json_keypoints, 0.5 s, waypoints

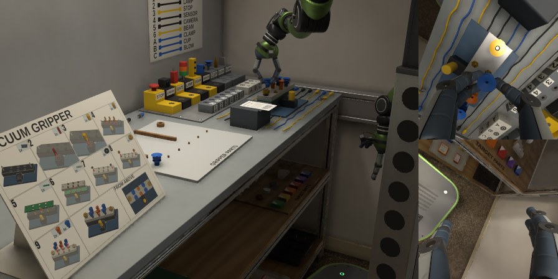R 147 -236 720, 44 -24 -87, 64 -60 49, 126, tips 0 -75 146, 12 74 147, -12 74 147. L 550 -107 983, -5 -3 -100, 70 71 -6, 16, tips 0 17 146, 12 -17 147, -12 -16 146. Base. Camera -614 1408 1440, 66 -67 -35, -71 -70 1
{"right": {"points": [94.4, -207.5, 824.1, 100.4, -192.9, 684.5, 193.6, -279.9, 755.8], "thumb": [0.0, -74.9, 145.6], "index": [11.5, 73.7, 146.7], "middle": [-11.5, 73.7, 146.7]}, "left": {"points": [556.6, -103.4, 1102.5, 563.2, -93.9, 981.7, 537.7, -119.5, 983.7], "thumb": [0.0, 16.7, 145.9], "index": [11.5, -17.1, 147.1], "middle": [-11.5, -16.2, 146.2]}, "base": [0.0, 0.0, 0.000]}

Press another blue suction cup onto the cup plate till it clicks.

{"right": {"points": [94.4, -207.6, 824.0, 100.5, -193.0, 684.4, 193.6, -280.0, 755.8], "thumb": [0.0, -74.8, 145.6], "index": [11.5, 73.6, 146.8], "middle": [-11.5, 73.6, 146.8]}, "left": {"points": [557.9, -104.4, 1090.4, 559.1, -99.5, 970.0, 543.8, -114.8, 971.2], "thumb": [0.0, 6.9, 142.7], "index": [11.5, -8.3, 144.3], "middle": [-11.5, -10.3, 144.4]}, "base": [-0.1, 0.0, 0.000]}
